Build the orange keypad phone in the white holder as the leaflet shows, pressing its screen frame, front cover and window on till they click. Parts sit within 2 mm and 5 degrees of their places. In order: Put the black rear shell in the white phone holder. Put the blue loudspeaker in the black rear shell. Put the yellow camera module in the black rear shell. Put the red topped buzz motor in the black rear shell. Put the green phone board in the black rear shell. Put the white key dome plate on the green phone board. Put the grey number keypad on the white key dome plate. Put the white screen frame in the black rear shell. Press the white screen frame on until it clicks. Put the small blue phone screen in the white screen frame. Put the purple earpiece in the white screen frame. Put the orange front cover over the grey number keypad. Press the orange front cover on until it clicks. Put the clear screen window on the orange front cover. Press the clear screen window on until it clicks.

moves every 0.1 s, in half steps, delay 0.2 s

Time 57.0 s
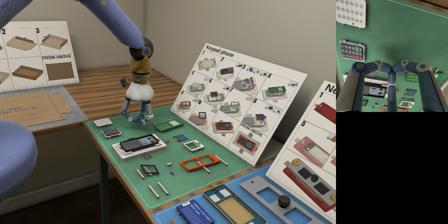C526 R485610457500600500596500527005t500489632i509505633m491505632e433495421

R531474435500520500500
R537486422500522500500
R538500424500520500500
R531516437500518500500
R519526464
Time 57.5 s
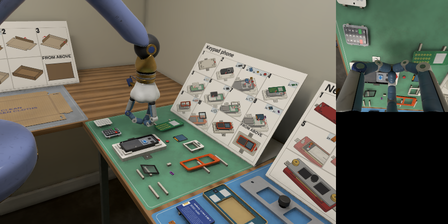C526 R492605442500600500599500512005t500489632i509505633m491505632e436490413

R506528487500504500500
R499518498
hold
hold
hold
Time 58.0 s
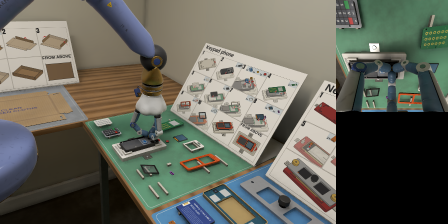C526 R495611435500600501600500506005t500489632i509505633m491505632e440492412

R500502500
R500506500
R500508500499502498500
R500506500
hold
Rt500502499i497497498
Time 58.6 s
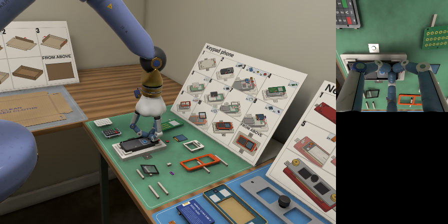C526 R495612435501600500600499505005t500489632i509505632m491505633e440493413

hold
hold
hold
R499502498
hold
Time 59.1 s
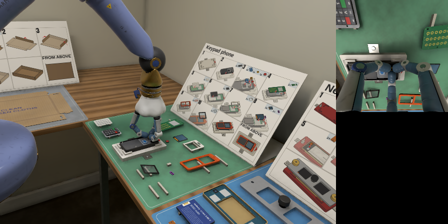C526 R495612435501600500600499505005t500489632i509505632m491505632e440493413

hold
R500500500
hold
Rt500502499i498498499m502498498
Rt500501500i499499500m501499500
Rt500499500i501500500m499500500
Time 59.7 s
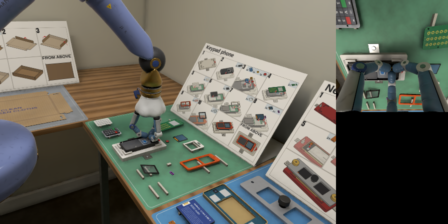C526 R495612435501600500600499505005t500489632i509505632m491505632e440493413

Rt500498500i502501500m499501500
Rt500497500m498502500
Rt500497500i503502500m497502500
Rt500497500
Ri503502501
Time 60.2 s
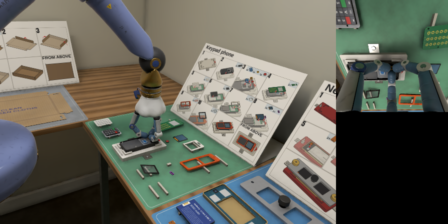C526 R495612435501600500600499505008t500487632i510505632m490506633e440493413

Ri503502501
Rt500498501
Ri503503502
R501496502t500498501
R501492502i503503502
